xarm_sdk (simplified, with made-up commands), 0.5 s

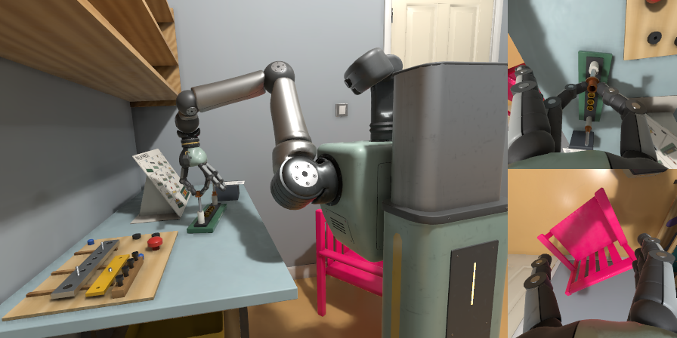R 485 -430 134, 0 0 -100, 0 100 0, 126, tips 0 -75 145, 23 74 147, 0 74 147, -23 74 147. L 377 460 144, -2 -6 -100, 33 94 -6, 11, tips 0 15 145, 23 -91 139, 0 -14 147, -23 -86 140. Base. Camera -491 492 338, 95 -26 -15, -27 -96 -6
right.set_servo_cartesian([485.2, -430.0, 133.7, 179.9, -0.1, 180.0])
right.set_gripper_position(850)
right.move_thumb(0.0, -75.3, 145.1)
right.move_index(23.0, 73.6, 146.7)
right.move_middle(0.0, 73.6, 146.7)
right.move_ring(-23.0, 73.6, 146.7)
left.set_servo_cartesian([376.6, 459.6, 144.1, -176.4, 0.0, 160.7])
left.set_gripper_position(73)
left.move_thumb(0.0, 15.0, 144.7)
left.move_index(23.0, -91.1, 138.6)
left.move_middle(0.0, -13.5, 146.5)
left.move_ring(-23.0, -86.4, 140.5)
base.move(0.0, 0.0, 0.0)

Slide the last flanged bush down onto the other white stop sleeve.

right.set_servo_cartesian([485.4, -430.0, 133.7, 179.9, -0.1, 180.0])
left.set_servo_cartesian([376.9, 459.7, 151.8, -176.5, 0.0, 160.7])
left.set_gripper_position(0)
left.move_thumb(0.0, 11.4, 143.3)
left.move_index(23.0, -94.0, 136.3)
left.move_middle(0.0, -5.9, 143.9)
left.move_ring(-23.0, -86.5, 140.4)
